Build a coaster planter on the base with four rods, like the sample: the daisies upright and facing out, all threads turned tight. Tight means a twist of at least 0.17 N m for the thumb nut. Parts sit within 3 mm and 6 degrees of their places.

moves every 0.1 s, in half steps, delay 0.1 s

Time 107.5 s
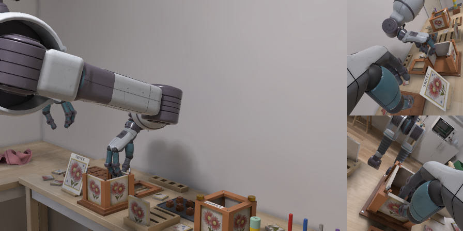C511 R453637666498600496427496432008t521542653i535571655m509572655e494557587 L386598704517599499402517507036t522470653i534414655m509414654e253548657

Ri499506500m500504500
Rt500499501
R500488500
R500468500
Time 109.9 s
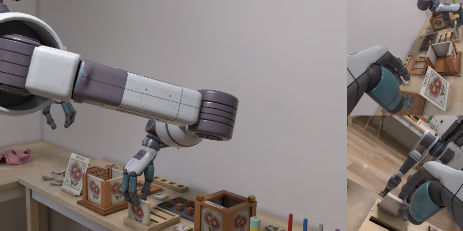C511 R476639603500600499430499429017t521539653i534577654m509577655e528554527 L386598704517599499402517507036t522470653i534414655m509414654e253548656

R500502500
hold
hold
Rt500504500i499497500m500496500
Rt500506500i499496500m500495500
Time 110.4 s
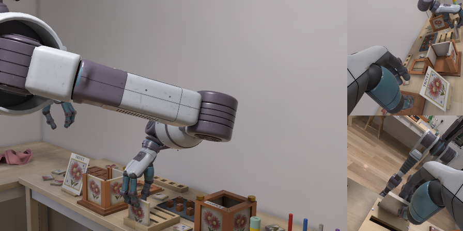C511 R476640603500600499430499429017t521539653i534577654m509577655e528554527 L386598704517599499402517507036t522470653i534414655m509414654e253548656

Ri500496500m500495500
Rt500505500i500495500m500495500
Rt500502500i500496500m500495500
Rt500499500i500495500m500500499
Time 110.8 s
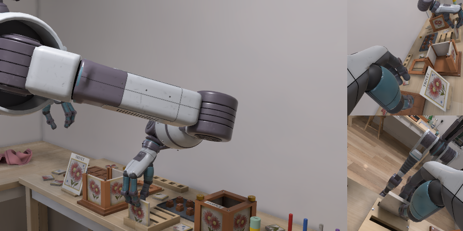C511 R476640603500600499430499429008t521544653i534573655m509572655e528554527 L386598704517599499402517507036t522470653i534414655m509414654e253548657

Rt501507498i499498499m499496498
Rt502522492i498492496m499491495
Rt504534486i497487494m499485493
Rt505536484i497484494m499483492
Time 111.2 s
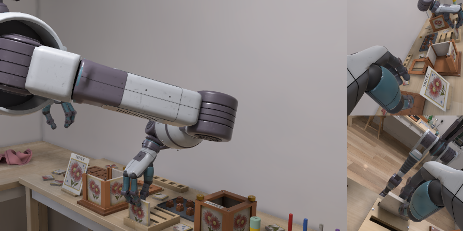C511 R476640603500600499430499429005t521545653i533571654m509570654e528554527 L386598704517599499402517507036t522470653i534414655m509414654e253548657

R500486500i497484494
R500464500t504534485
R500436500e509466495
R500412500e511454494
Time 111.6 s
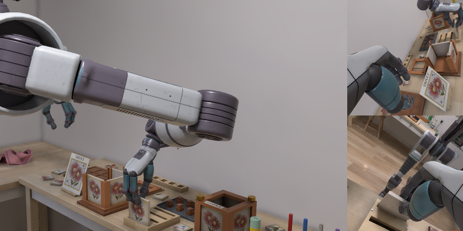C511 R476637603500600499430499429003t522546653i533570654m511570654e528553527 L386598704517599499402517507036t522470653i534414655m509414654e253548656

R498400501e511450494
R498396501e511450494
R495398504498504501500e509452498
R493398513500510500500e507452505
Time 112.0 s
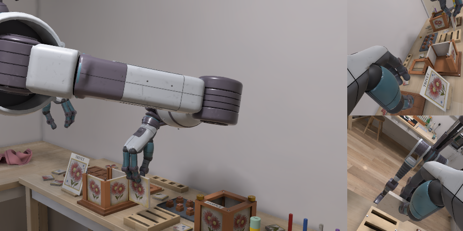C511 R476617603500600500430500429003t522547653i533570654m511570654e530543525 L386598704517599499402517507036t522470653i534414655m509414654e253548657

R476416534500524500500e502464516
R457442562498544501500e498482532
R444470585498558501500e492498542
R436490596501566502500e489506541
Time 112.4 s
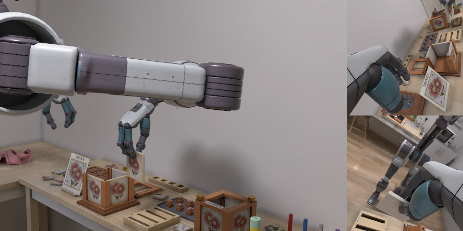C511 R471599610500600500418500443003t522547653i533570654m511570654e531535529 L386598704517599499402517507036t522470653i534414655m509414654e253548657

R434500598503570500500e488508540
R434504598503570500500e490508539
R434502598504570502500e488504540
R434502598504570502500e487496541
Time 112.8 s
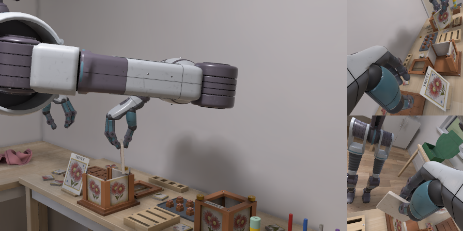C511 R457598630501600498401501489003t522547653i533570654m511570654e529536539 L386598704517599498402517507036t522470653i534414655m509414654e253548657

R433502599504570502500e485488545
R433504599504570502500e482480552
R435504595504568502500e479470557
R438504590504564499500
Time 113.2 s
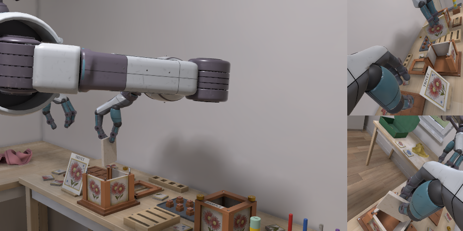C511 R443599651500600498408501539003t522547653i533570654m511570654e525533550 L386598704517599499402517507036t522470653i534414655m509414654e253548657

R452512571504550499500
R471528541506530501500
R490532516m496483491
R498520504503504500500
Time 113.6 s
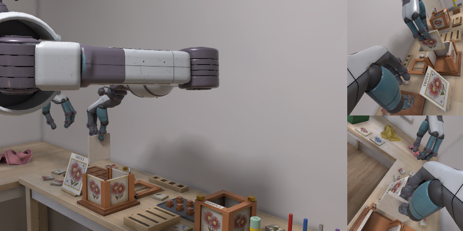C511 R433602666500600499428501569003t522547653i533570654m511570654e520528561 L386598704517599498402517507036t522470653i534414655m509414654e253548657

hold
R500500500
hold
hold
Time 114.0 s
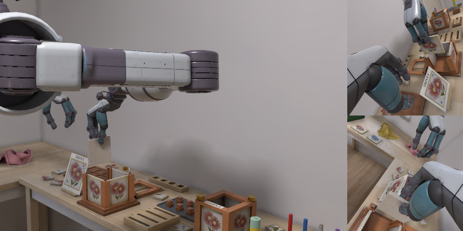C511 R433604666500600500429500570003t521547653i532570654m507570654e520529561 L386598704517599499402517507036t522470653i534414655m509414654e253548657

R498510497506498498500e502500496
R497520492509496498500e504506492
R495522491509496498500e504512492
R495520494509496498500e502512493
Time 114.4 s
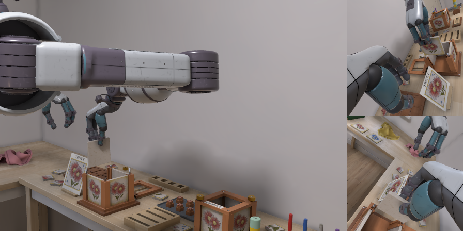C511 R432606666501600502428499570003t521547653i532570654m507570654e520530561 L386598704517599499402517507036t522470653i534414655m509414654e253548657

R498518497
R499514498
R499512498
R499510498t503533485m500484492
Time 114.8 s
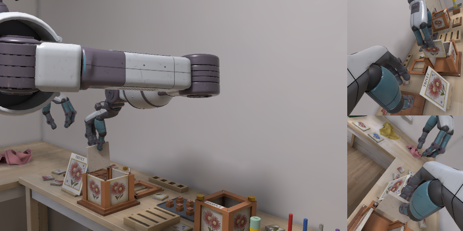C511 R431610665501600507427496568003t521547653i532570654m507570654e520532559 L386598704517599499402517507036t522470653i534414655m509414654e253548657

R499508498
R500508500
R501508502498500501500
R502506503495500504500
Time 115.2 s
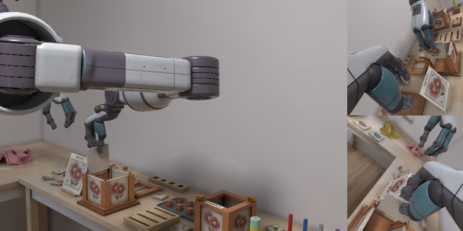C511 R431613665501600507427496568003t521547653i532570654m508570654e520534560 L386598704517599499402517507036t522470653i534414655m509414654e253548657

R504504505494500505500
R505502506497500505500
R504500505498500504500
hold
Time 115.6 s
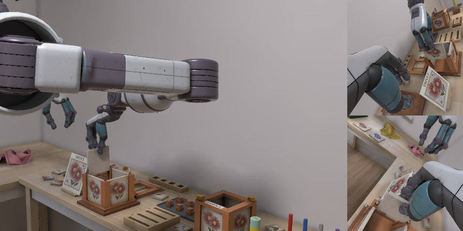C511 R432614666498600503427496568003t521547653i532570654m509570654e520536560 L386598704517599499402517507036t522470653i534414655m509414654e253548657

hold
hold
R501508502498500501500
R504520502
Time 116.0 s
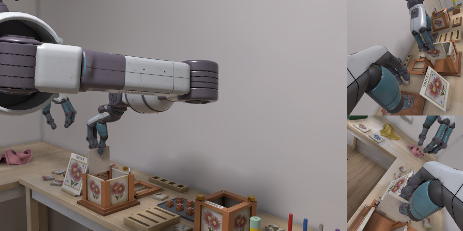C511 R432614666498600503427496568003t521547653i532570654m509570654e520536560 L386598704517599499402517507036t522470653i534414655m509414654e253548657

R503532500
R501538502e497518502
R500540500e495520504
R500542500e494522502
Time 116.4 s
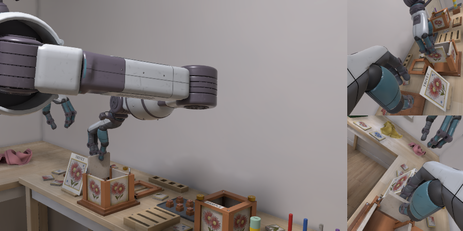C511 R433621666497600502427496568003t521547653i532570654m509570654e519540560 L386598704517599499402517507036t522470653i534414655m509414654e253548657

R500544500e494526502
R500544500e494526502
R502542499e496524501
R502536499e494520499
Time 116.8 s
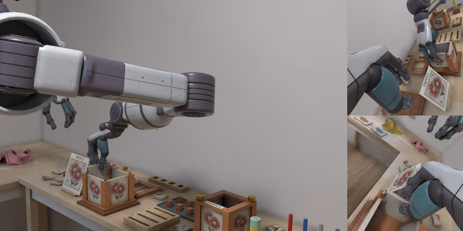C511 R432631666497600502427496568003t521547653i532570654m509570654e518546561 L386598704517599499402517507036t522470653i534414655m509414654e253548657

R500526500e496516501
R500516500e496510501
R500510500e498506501
hold
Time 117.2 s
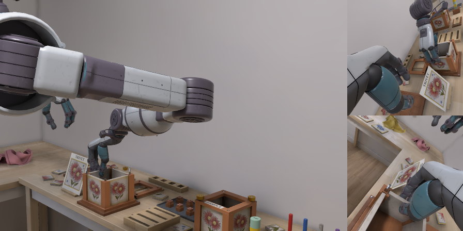C511 R433636666497600502427496568003t521547653i532570654m509570655e517549561 L386598704517599499402517507036t522470653i534414655m509414654e253548657

hold
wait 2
Rt501525490i499488495m499487494
Rt500509497i500496498m500496498
Rt500499500i500501500m500501500
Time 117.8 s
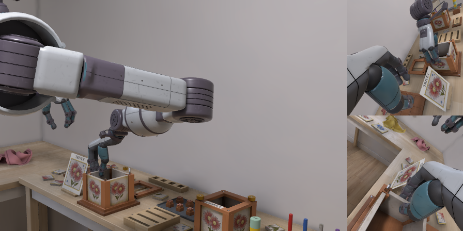C511 R433637666497600502427496568003t521546653i533570654m508570655e517549561 L386598704517599499402517507036t522470653i534414655m509414654e253548657

hold
Ri499501500
Rt500500499m500501500
Rt500498500i500503500m500503500
Rt500494500i500506500m500506500
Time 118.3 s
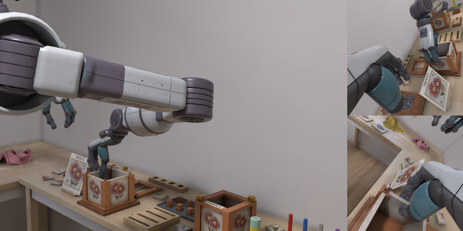C511 R433636666497600502427496568008t521544653i532573654m509572655e517549561 L386598704517599499402517507036t522470653i534414655m509414654e253548657

Ri501505500m500505499
Rt501497500i501502500m500502500
R500498500
R500482500
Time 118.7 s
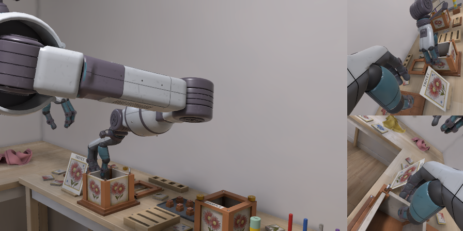C511 R433636666497600502427496568018t521539653i533577654m509577655e517549561 L386598704517599499402517507036t522470653i534414655m509414654e253548657

R500464500
R500444500e509464498
R500434500e510456500
R501436502e507460499
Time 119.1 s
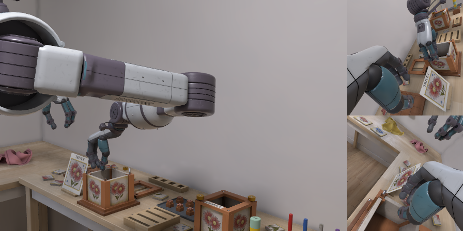C511 R433628666497600503427496568017t521539653i533577654m509577655e518545561 L386598704517599499402517507036t522470653i534414655m509414654e253548657

R500454500
R500474500
R500492500
hold
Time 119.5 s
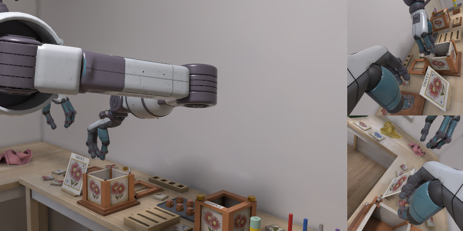C511 R433619666497600503427496568017t521539653i533577654m509577655e519539560 L386598704517599499402517507036t522470653i534414655m509414654e253548657

hold
hold
Rt500491502i501513501m501506500
Rt499464502i501542498m501523501
Rt499438492i500565487m499558492
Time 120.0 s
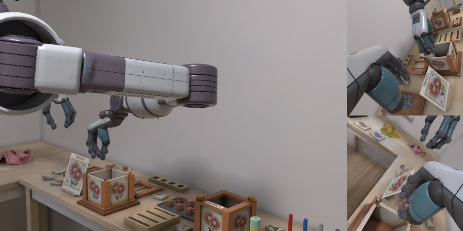C511 R433619667497600502427496568020t521538653i534579655m509578655e519539560 L386598704517599499402517507036t522470653i534414655m509414654e253548657

Rt498432480i498565478m497571481
Rt498451478i495541480m496559476
Rt500473481i496522485
Rt502490490
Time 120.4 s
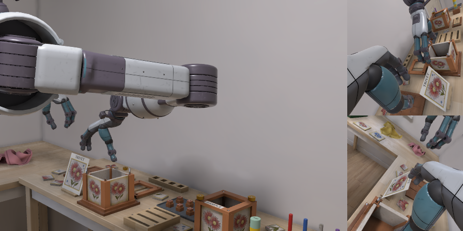C511 R433619667497600502427496568119t520473645i533646641m508640645e519539560 L386598704517599499402517507036t522470653i534414655m509414654e253548657

hold
Ri500501499
R504500502t500502501i500498502m500498502
R516502510t500505504i500495505m500495505
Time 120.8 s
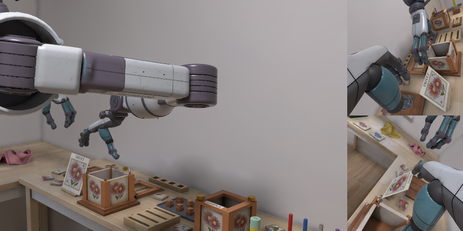C511 R433619667497600502427496568119t522456631i530660630m506660632e519539560 L386598704517599499402517507036t522470653i534414655m509414654e253548657

R530506519t500508508i500491508m500491508
R542508528499502498500t500511510i500489510m500490510
R548508531t500512509i500489510m500489510e497504505
R548508531t500509507i500498501m500499500e496502508
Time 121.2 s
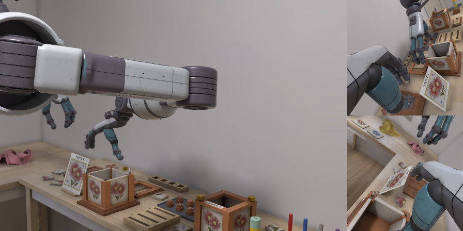C511 R438620670497600502427497569119t521464638i530652638m506652639e519541560 L386598704517599499402517507036t522470653i534414655m509414654e253548657

R548510531499502498500t500508505i500494502m500497500e495506507
R548510531t500494497i500497502m500497502
R550512532500502497500t500496497i500498503m500496504
R550522532t500496497i500499502m500497503
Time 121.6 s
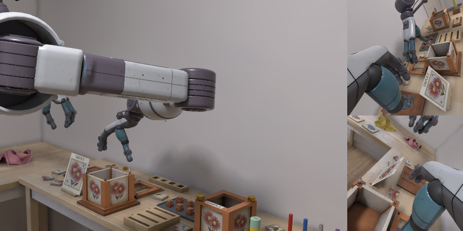C511 R449622677498600501428498569119t522473645i530644643m506647643e518542562 L386598704517599499402517507036t522470653i534414655m509414654e253548657

R549532533498502497500t500502500i500498502m500498502
R545548531t500504502e484526518
R538560526t500507503i500494502m500497501e482532516
R525578516t500517507i500487505m500492502e480544510
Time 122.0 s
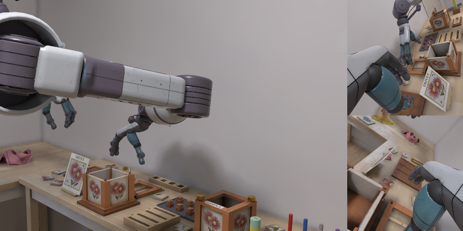C511 R459629684499600500429500570119t522471643i530643646m506644647e515548565 L386598704517599499402517507036t522470653i534414655m509414654e253548657

R513584507t500501501i500501500m500499500e479550509
R507574502t500502501i500499501m500499501e482544506
R503556500t500492497i500507497m500504499
R498530501m500503499
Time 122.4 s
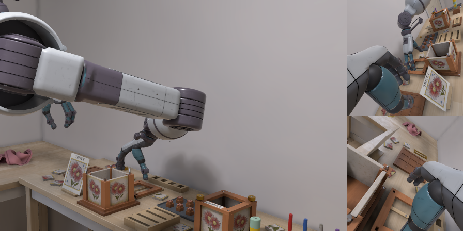C511 R463645686499600499429500570119t521478646i530639648m506640648e510558567 L386598704517599499402517507036t522470653i534414655m509414654e253548657

hold
hold
hold
R500518500
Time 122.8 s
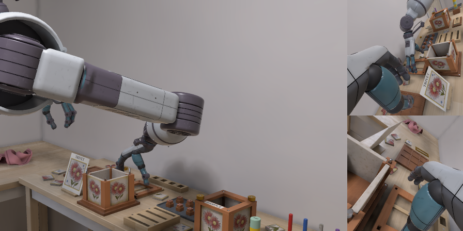C511 R463649686500600500429500570119t522474645i530642646m506643647e509560567 L386598704517599499402517507036t522470653i534414655m509414654e253548657

R502536499
R499546498
R500542500
R500536500e489516506
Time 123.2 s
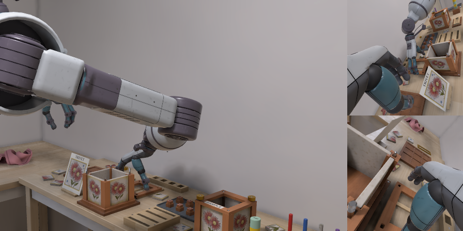C511 R463655686500600500429500570119t521474645i530642646m506643647e508564567 L386598704517599499402517507036t522470653i534414655m509414654e253548657

R502530499
R500518500
hold
hold
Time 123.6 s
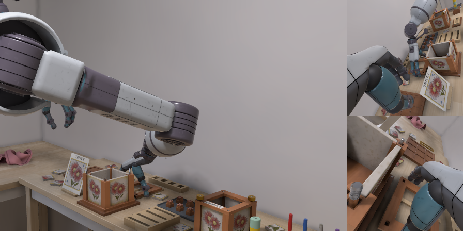C511 R463662686499600500429500570119t521474645i530642646m506643647e506568568 L386598704517599499402517507036t522470653i534414655m509414654e253548657

hold
Rt500501501i500499501m500499501
Rt500505503i500496503m500495503
Rt500508505i500492505m500492505
Rt500510506i500491505m500490506
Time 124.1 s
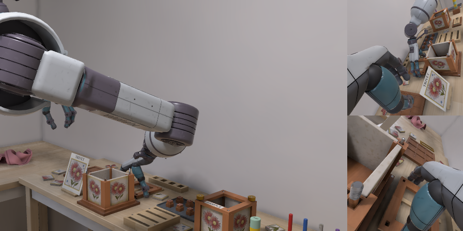C511 R463662686500600500429500570119t521475645i530641647m506642648e506568568 L386598704517599499402517507036t522470653i534414655m509414654e253548657

Rt500502500i500497501m500499500
Rt500508501i500495501m500500499
Rt500515502i500491502m500498498
Rt500515503m500496500
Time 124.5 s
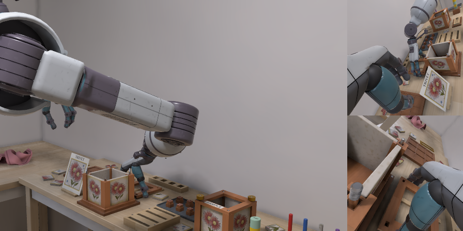C511 R463662686500600500429500570119t521479648i530636649m506637650e506568568 L386598704517599499402517507036t522470653i534414655m509414654e253548657

R500496500t500514504i500487505m500493502
R500490500t500512503
R500478500
R500460500i499488504
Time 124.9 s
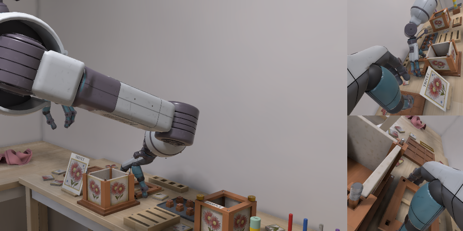C511 R463662686500600500429500570119t521482649i530637649m506637650e506567567 L386598704517599499402517507036t522470653i534414655m509414654e253548657

R500442500
R502422499e523450497
R500408500e526440497
R499398498e525436496
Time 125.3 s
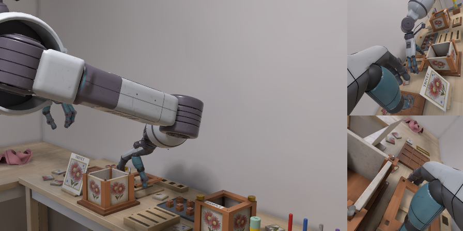C511 R463649686500600500429500570119t522482649i530637650m506636651e510560566 L386598704517599499402517507036t522470653i534414655m509414654e253548656

R494398492e524440491
R483404475e530440479
R466422453e532446470
R451454432e530458461
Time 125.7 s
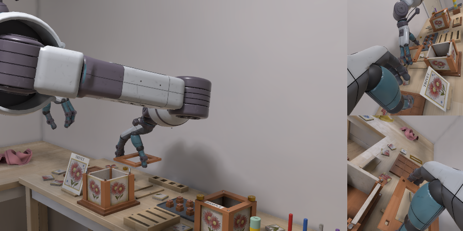C511 R461628684500600500429500570119t522482649i530637650m506636651e516547564 L386598704517599499402517507036t522470653i534414655m509414654e253548657

R442474421t498513503i500487504e528468458
R436492413e525476457
R435500411e520482461
R439498416e518484465
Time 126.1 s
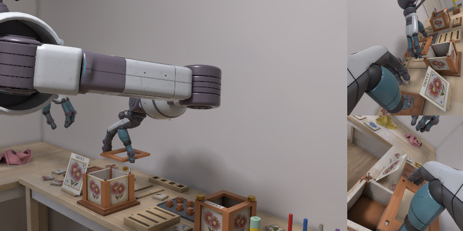C511 R450621667500600500429500570119t521482649i530637650m506636651e522539555 L386598704517599498402517507036t522470653i534414655m509414654e253548657

R444504422e513492472
R459522445
R479530473
R494524492
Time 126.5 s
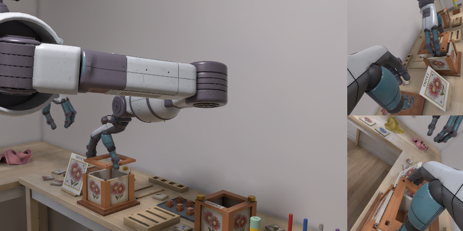C511 R438623652500600501429500570119t521482649i530636650m506636651e525537549 L386598704517599499402517507036t522470653i534414655m509414654e253548656

R499510498
R501500502
hold
hold
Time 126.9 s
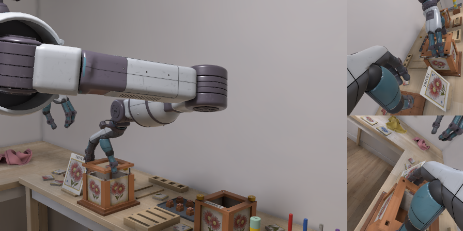C511 R437626650500600500429500570119t521482649i530636650m506636651e525539549 L386598704517599499402517507036t522470653i534414655m509414654e253548657

R500504500
R501510502500500503500
R501514502
R503512500
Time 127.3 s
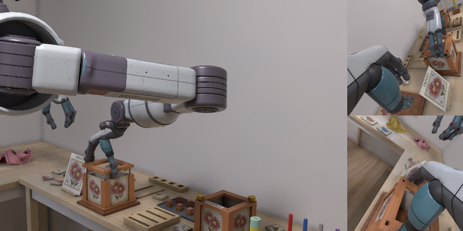C511 R437627650499600500429500570119t521482649i530636650m506636651e524540548 L386598704517599499402517507036t522470653i534414655m509414654e253548656

hold
hold
hold
R500506500
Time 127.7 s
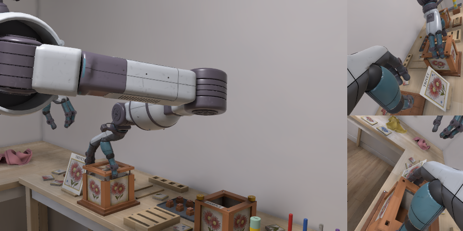C511 R438629651498600500429499570119t521482649i530636650m506636651e524542548 L386598704517599499402517507036t522470653i534414655m509414654e253548656

R500512500
R499514498
R502510499
R502510499
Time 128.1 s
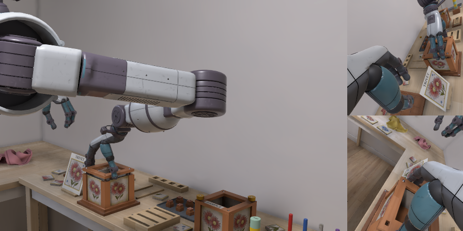C511 R437631650498600500429499570119t521482649i530636650m506636651e524543548 L386598704517599499402517507036t522470653i534414655m509414654e253548657

R500508500
R500506500
R500504500502500499500t500513503
hold
